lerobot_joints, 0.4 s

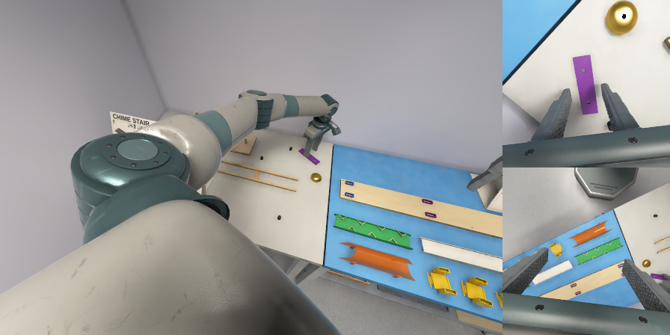R joints 112 31 -89 112 -68 95 -98, 511 -107 1268, 0 0 -100, 0 100 0, 128. L joints 64 31 -77 46 74 -74 104, 740 385 821, 0 0 -100, -100 1 0, 52. Torso joints 831. Base. Head 51 52. Camera 104 59 1548, 38 47 -80, 78 -63 0
{"right_j1.pos": 111.8, "right_j2.pos": 31.4, "right_j3.pos": -88.7, "right_j4.pos": 111.8, "right_j5.pos": -68.1, "right_j6.pos": 94.7, "right_j7.pos": -98.4, "right_grip.pos": 100, "left_j1.pos": 63.8, "left_j2.pos": 31.4, "left_j3.pos": -76.9, "left_j4.pos": 46.4, "left_j5.pos": 74.3, "left_j6.pos": -73.8, "left_j7.pos": 104.0, "left_grip.pos": 40, "t1.pos": 830.9, "forward.pos": 0.0, "left.pos": 0.0, "turn_left.pos": 0.0, "pan.pos": 50.9, "tilt.pos": 52.5}

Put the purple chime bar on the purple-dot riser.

{"right_j1.pos": 111.8, "right_j2.pos": 31.4, "right_j3.pos": -88.7, "right_j4.pos": 111.7, "right_j5.pos": -68.1, "right_j6.pos": 94.7, "right_j7.pos": -98.5, "right_grip.pos": 100, "left_j1.pos": 63.1, "left_j2.pos": 30.5, "left_j3.pos": -76.7, "left_j4.pos": 44.5, "left_j5.pos": 74.2, "left_j6.pos": -72.8, "left_j7.pos": 103.5, "left_grip.pos": 40, "t1.pos": 830.9, "forward.pos": 0.0, "left.pos": -0.1, "turn_left.pos": 0.0, "pan.pos": 50.9, "tilt.pos": 52.5}
